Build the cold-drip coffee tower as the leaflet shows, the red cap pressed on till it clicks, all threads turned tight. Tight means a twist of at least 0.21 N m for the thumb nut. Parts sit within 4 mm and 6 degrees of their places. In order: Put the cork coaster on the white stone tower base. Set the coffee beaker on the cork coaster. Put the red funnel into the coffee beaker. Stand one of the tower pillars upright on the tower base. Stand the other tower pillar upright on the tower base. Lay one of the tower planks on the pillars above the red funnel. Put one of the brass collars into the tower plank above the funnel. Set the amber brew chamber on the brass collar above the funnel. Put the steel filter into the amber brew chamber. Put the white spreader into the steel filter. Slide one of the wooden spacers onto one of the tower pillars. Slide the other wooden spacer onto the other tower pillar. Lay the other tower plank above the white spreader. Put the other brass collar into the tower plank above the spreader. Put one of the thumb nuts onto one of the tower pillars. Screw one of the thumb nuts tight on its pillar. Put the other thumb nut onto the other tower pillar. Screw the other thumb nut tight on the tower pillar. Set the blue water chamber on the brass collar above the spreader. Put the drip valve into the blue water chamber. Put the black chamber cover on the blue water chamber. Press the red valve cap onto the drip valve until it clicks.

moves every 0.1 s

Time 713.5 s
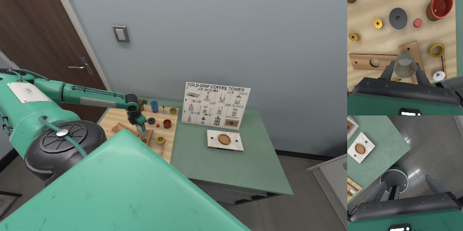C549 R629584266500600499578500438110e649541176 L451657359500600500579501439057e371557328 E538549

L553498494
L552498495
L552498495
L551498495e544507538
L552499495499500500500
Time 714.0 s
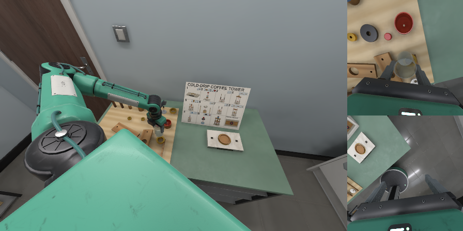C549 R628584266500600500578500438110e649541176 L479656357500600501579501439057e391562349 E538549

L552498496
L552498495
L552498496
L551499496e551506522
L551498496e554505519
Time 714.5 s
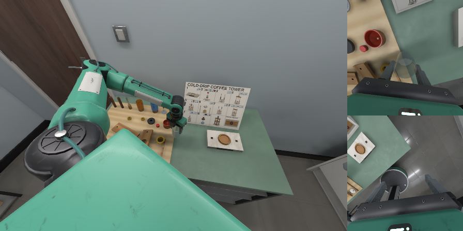C549 R628584266500600500578500438110e649541176 L505656355500600500579500439057e418566364 E538549

L552498496e555504516
L551498496
L552498496
L552499496
L552499496
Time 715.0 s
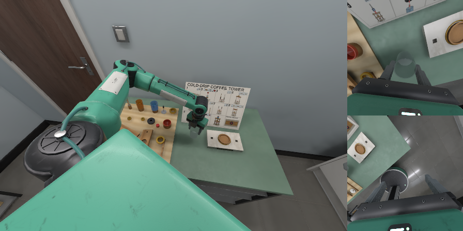C549 R628584266500600500578500438110e649541176 L536656352500600499579500439057e446569370 E538549

L552498496e553503500
L552498496
L552498496501501500500
L551499496
L552500496
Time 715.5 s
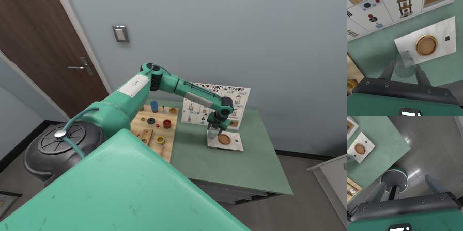C549 R628584266500600500578500438110e648541176 L565655350499600500579501438057e474572368 E538549

L550501497e549506485
L547502497e545504484
L537501498
L524501498
L511500499
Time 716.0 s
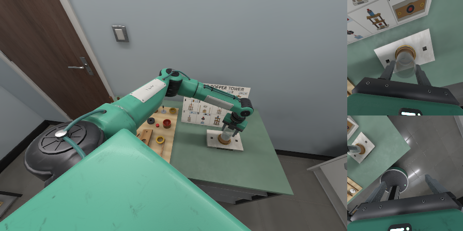C549 R628584266499600500578500438110e648541176 L584656349499600500579501438057e494574360 E538549

hold
hold
hold
L499499500
hold
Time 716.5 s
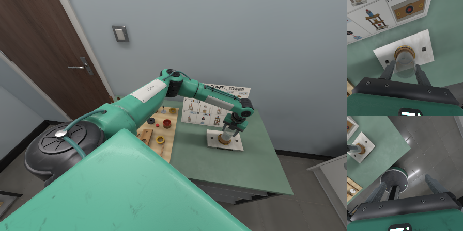C549 R628584266500600500578500438110e648541176 L585656349500600500579500438057e495574360 E538549

L499500500
L498502500
L498504500501500499500
L498505500
L498505499
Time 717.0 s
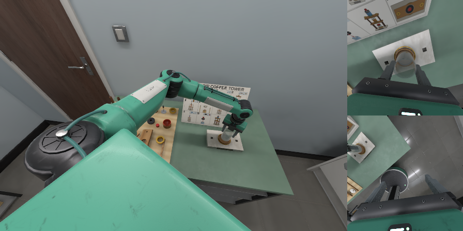C549 R628584266500600500578500438110e648541176 L585658349500600501579500438057e495575360 E538549

L498505499
L499505500
L499504500
L499504500
L499505500
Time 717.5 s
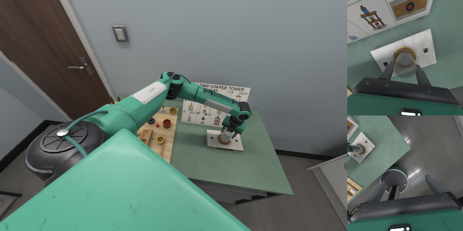C549 R628584266500600500578500438110e648541176 L584662349500600501579500438057e495577359 E538549

L499505500
L498504500
hold
hold
L499499500
hold
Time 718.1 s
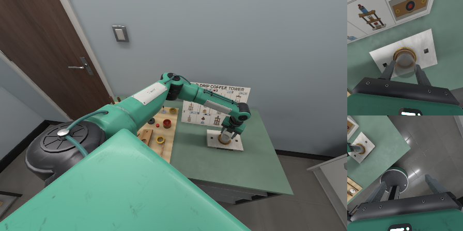C549 R628584266500600500578500438110e648541176 L585663349500600501579500438057e495578359 E538549

hold
hold
L499499500500500500515
hold
hold
L498499499
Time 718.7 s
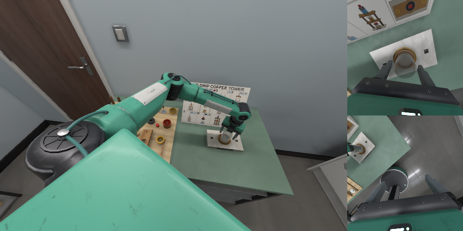C549 R628584266500600500578500438110e648541176 L585663349500600501579500438072e495578359 E538549

L498496499
L498487500
L499478500
L498475500
L493478501500500500503
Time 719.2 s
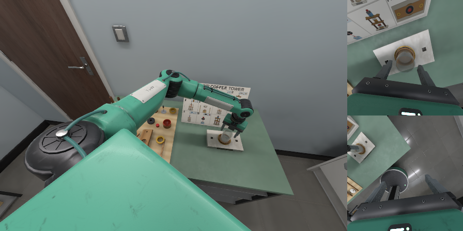C549 R628584266500600500578500438110e648541176 L584656349500600501579500438072e494575360 E538549

L484489505
L474498508e477495510
L462497512e468493513
L453493515500500500504e456491515
L449496516
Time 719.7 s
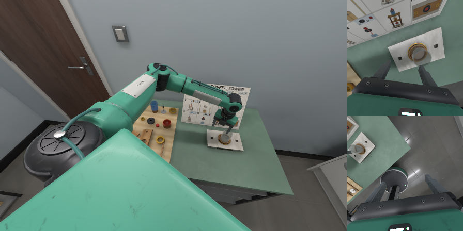C549 R628583266499600500578500438110e648541176 L571652353500600501579500438079e478570367 E538549

L449502517500500500503
L449506517
L448508517e452498505
L447508517e454498502
L448508517e454497500
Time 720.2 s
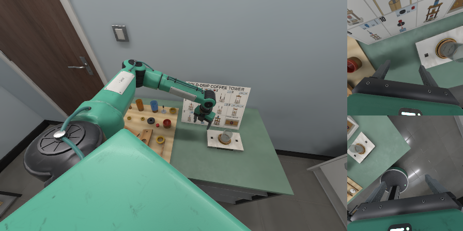C549 R628583266499600500578500438110e648541176 L542655364501600501579500438082e452569370 E538549

L448508516499500500500
L449508516
L449508517
L449508517
L449508517e460496489
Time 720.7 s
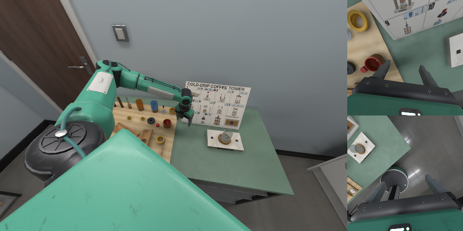C549 R628583266500600500578500438110e649541176 L514659373501600500578500438082e427568367 E538549

L449508516e463495488
L451508516e465496487
L455508514e471497488
L466505511
L478503507
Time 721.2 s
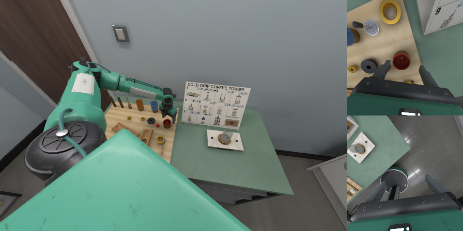C549 R628583266500600500578500438110e649541176 L490664382501600500578500438082e409566360 E538549

L490500503
L497499501
hold
hold
L501508497
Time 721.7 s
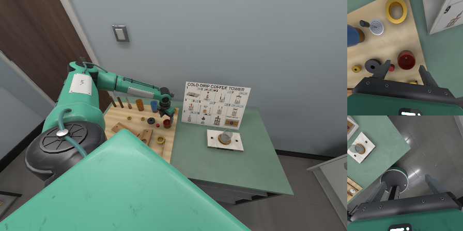C549 R628583266500600500578500438110e649541176 L488664383500600500578500438082e407566359 E538549

L502517496500499500500
L502520497
L501517498
L500510499
hold
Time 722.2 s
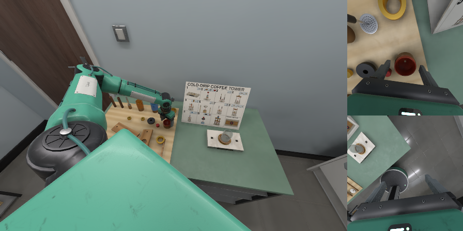C549 R628583266500600500578500438110e649541176 L488673382500600500579500439082e410570360 E538549

hold
L499499499
hold
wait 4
L499499499500500500472
hold
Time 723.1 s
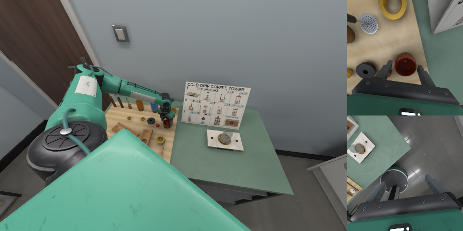C549 R628583266500600500578500438110e649541176 L488673382500600500579500439061e410570360 E538549

hold
hold
hold
L500499500500500500495
hold
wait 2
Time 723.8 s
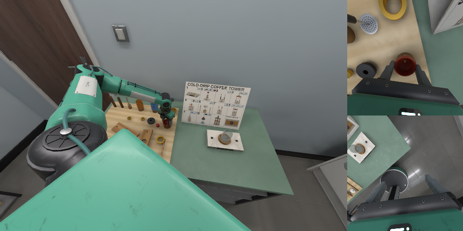C549 R628583266500600500578500438110e649541176 L488673382500600500579500439058e410570360 E538549

L499489499
L500478499
L504468498
L509464495
L521468492e510491506
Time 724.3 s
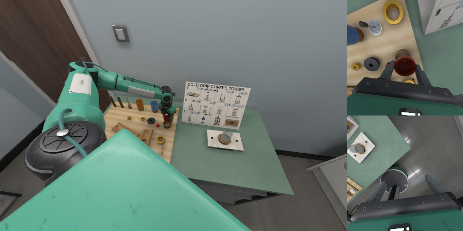C549 R628583266500600500578500438110e649541176 L491659381500600500579500439058e407566359 E538549

L533478487e524495512
L542485485e534499515
L547490484e541501516
L547493483e544502515
L547493483e543506512
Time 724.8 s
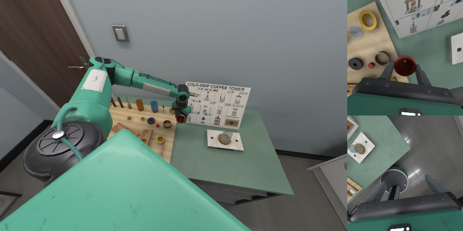C549 R628583266500600499578500438110e649541176 L515653373500600500579500439058e424564366 E538549

L547491483e545506510
L547492483e548502509
L547493483e548503506
L547492484500501500500e547502504
L547492483
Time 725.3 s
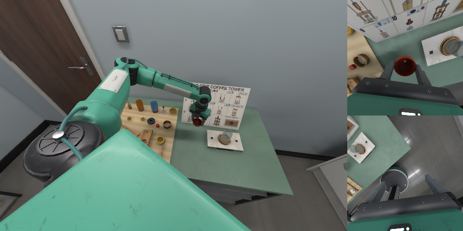C549 R628584266500600500578500438110e649541176 L541649364500600500579500438058e448566370 E538549

L547492483
L547492484
L547493484
L547493483e549500492
L547495484
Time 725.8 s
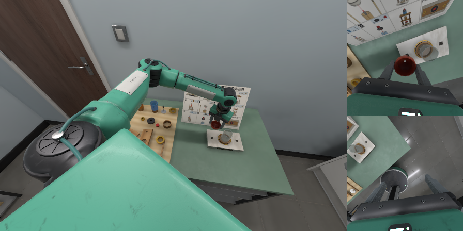C549 R628583266500600500578500438110e648541176 L566645355500600500579500438058e473567368 E538549

L546500485
L542505485
L532506489
L521503492
L509500497
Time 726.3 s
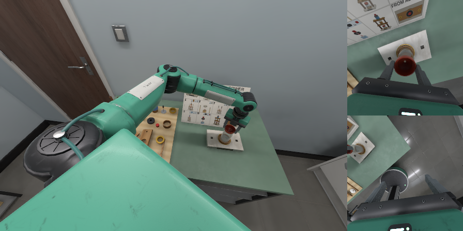C549 R628583266499600500578500438110e648541176 L584648349500600500579500438058e492570362 E538549

hold
hold
hold
hold
hold
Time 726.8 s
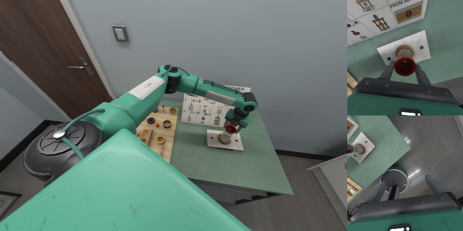C549 R628583266500600500578500438110e648541176 L585648349500600500579500438058e493571361 E538549

hold
L498499500
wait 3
L498501500
L498503500
L499504500
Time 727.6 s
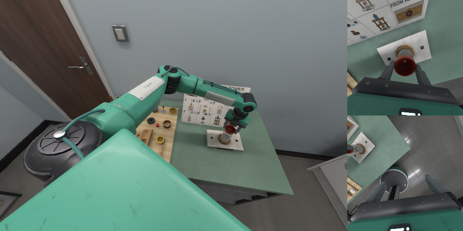C549 R628583266500600500578500438110e648541176 L584649349500600500579500438058e493571361 E538549

L499505500
L499505499e504501498
L499505499
L499504499
L498505499
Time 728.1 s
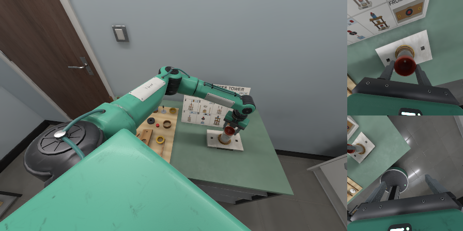C549 R628583266500600500578500438110e648541176 L584652349500600500579500438058e494572361 E538549

L499505500
L499505500
L499505500
L498504500
L498505500
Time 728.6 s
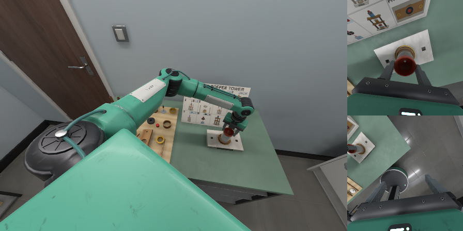C549 R628583266500600500578500438110e648541176 L584655349500600500579500438058e494574361 E538549

L499505500
L499505500
L499503500
hold
hold
L498500500500500500514
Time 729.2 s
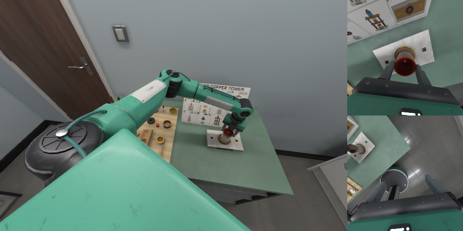C549 R628583266500600500578500438110e648541176 L585657349500600500579500438058e494575360 E538549

hold
hold
hold
L499496499
L499488499
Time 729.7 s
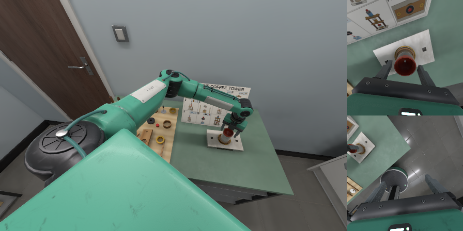C549 R628583266500600500578500438110e648541176 L584656349500600500579500438072e494575360 E538549

L498481500500500500492
L494480500
L487484499499502501492
L475491498498504502500e483492508
L463496497497505502491
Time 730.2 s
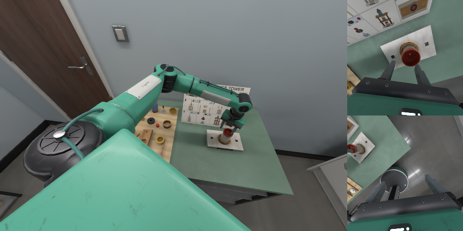C549 R628584266499600500578500438110e648541176 L577649348498600498576500435047e489571363 E538549

L452496497497507503500
L446495497496508504491
L444498497496508504500
L445503496496508504500e460497508
L444505496496508505500e461496506
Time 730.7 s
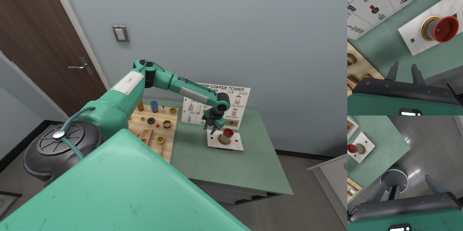C549 R628584266499600500578500438110e648541176 L549649347491599492566500425038e467569369 E538549

L445504497496508505500
L444504497496508504500
L444504496497508504500
L444504496497508505500
L445505496497508505500e463496497
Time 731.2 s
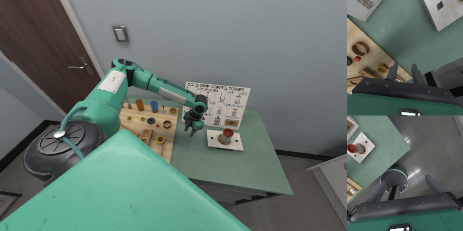C549 R628584266500600500578500438110e649541176 L520652346482598488554500416038e444568370 E538549

L444505497497508505500e463496495
L445504497497508505500e462497493
L444504497497508505500e462498491
L445504497497508505500e463496490
L446504497498508505500
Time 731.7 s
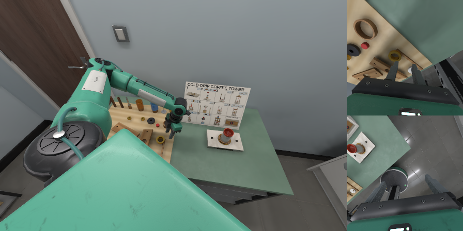C549 R628584266500600500578500438110e649541176 L490654345471595487541500409038e422566366 E538549

L445504497498508505500
L444504497498508506500
L446504497499508506500
L445504497499508505500
L445504497498508505500
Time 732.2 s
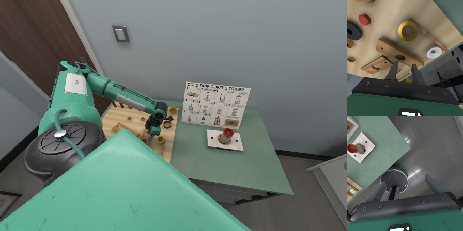C549 R628584266500600500578500438110e649541176 L460657344460591489526500404038e401564356 E538549

L446504497499508506500
L447504497499508506500
L446504498499508505500
L446504498500508505500
L445504497500508506500
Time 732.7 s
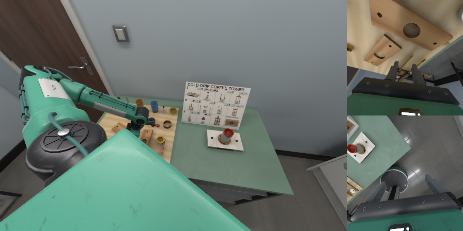C549 R629584266500600500578500438110e649541176 L431660343450587494512500401038e382561341 E538549

L446504498500508506500
L446504499500508505500
L446504499500508505500
L445503498500508506500
L446503498501508506500
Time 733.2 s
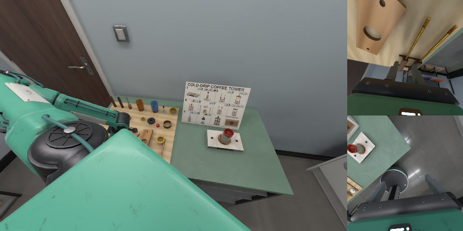C549 R629584266500600500578500438110e649541176 L402662343441581502497500400038e368555324 E538549

L449504499501508505500e484488472
L453503499501507505500e487490475
L464502498501506504500
L477501498501504503500
L490500499
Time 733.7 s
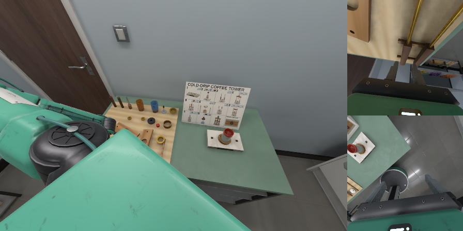C549 R629583266500600500578500438110e649541176 L382664342436576509486500401038e363550313 E538549

hold
L500499500
hold
L500501500
L499508502e505500512
L499515503e510503521
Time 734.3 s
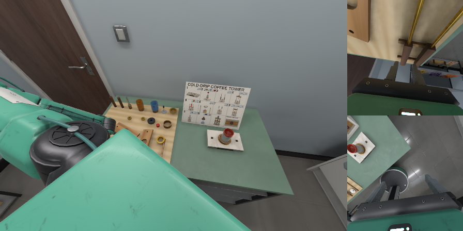C549 R629583266500600500578500438110e649541177 L382665343436576509486500401038e364550315 E538549

L499521502
L500523501
L500520500e512508521
L500514499
L500507498
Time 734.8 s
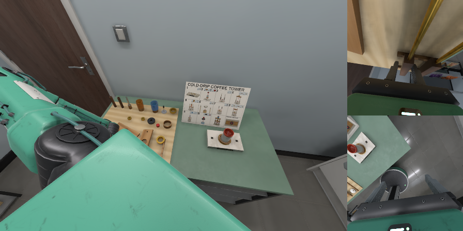C549 R629584266500600500578500438110e649541176 L382676344436576509486500401038e370554326 E538549

hold
L500499499
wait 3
L501499499
hold
hold
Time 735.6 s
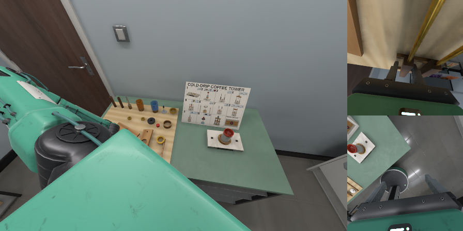C549 R629584266500600500578500438110e649541176 L382677344436576509486500401038e370554326 E538549

hold
L500499499500500500475
hold
hold
hold
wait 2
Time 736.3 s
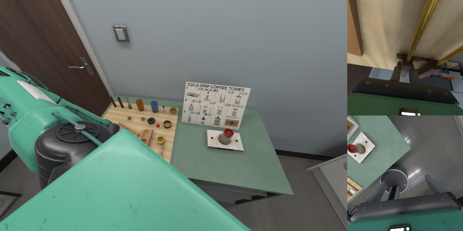C549 R629584266500600500578500438110e649541176 L382677344436576509486500401022e370554326 E538549

L501491499500500499500
L504483500
L514485502500500497500
L526491504499500495500
L538490506499500493500
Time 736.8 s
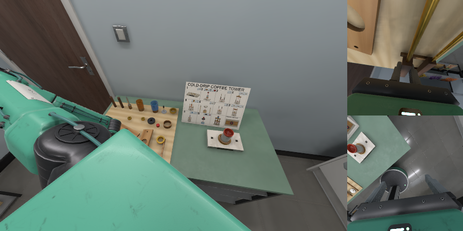C549 R629584266500600500578500438110e649541176 L390671345441580508486500401022e368552323 E538549

L548486507499500491500
L553484507499500490500
L553486507499500490500
L554487507498500489500
L553487506498500489500
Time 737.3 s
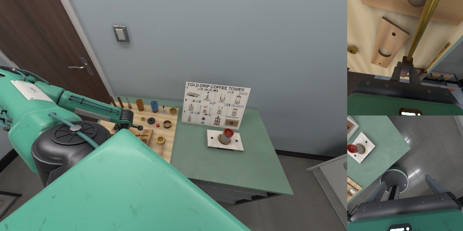C549 R629584266500600500578500438110e649541176 L416665349455589506486500401022e371555327 E538549

L553487506499500489500
L553487505499500489500
L554487504498501489500
L555487505499501489500
L554487504499500489500
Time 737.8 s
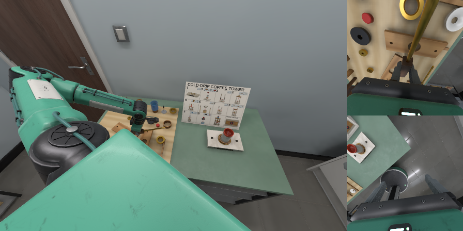C549 R629584266500600500578500438110e649541176 L448657352476597504486500401022e378559337 E538549

L554486504499500489500
L554486503498500489500
L555486502498500489500e524506523
L554486502499500489500e526503523
L554486502499500489500
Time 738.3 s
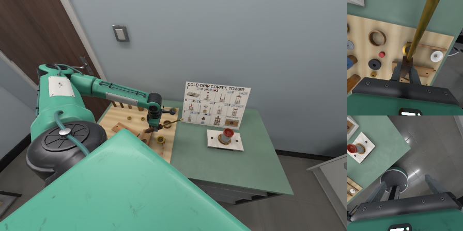C549 R628583266500600499578500438110e649541176 L477650354496600501486500401022e390563348 E538549

L553486501499500489500
L554485501499500488500
L554486500498500488500
L553486500498500489500
L554485499499500489500
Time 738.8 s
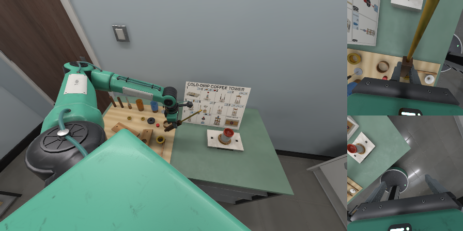C549 R628583266500600500578500438110e649541176 L507643354516599498486500401022e405565358 E538549

L554485498499500489500
L553485498499500489500e533504514
L553485498499500489500e534503513
L553485498499500489500e534504512
L554485497499500488500e534504511
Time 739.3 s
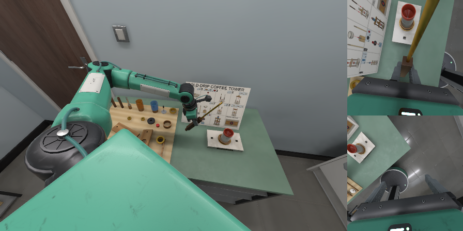C549 R628584266500600500578500438110e649541176 L536635353536593495486500401022e422568366 E538549

L554484497498500488500
L554484496498500489500
L553484496499500489500
L553484496499500489500
L553484495499500489500
